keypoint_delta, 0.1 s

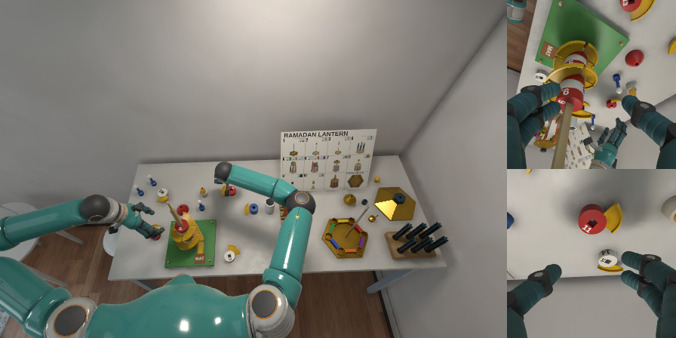R -117 994 638, -1 90 43, -100 0 -3, 64, tips 0 -41 145, 12 39 146, -12 40 147. L -361 863 379, 36 91 22, -51 0 86, 65, tips 0 41 145, 12 -40 146, -12 -41 147. Base. Camera 1112, -1 82 57, 100 1 0

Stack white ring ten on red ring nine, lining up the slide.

R521499506460502520471502464t500500500i500500500m500500500 L484527539461501510504501533t500499500i500499500m500499500 B500500500
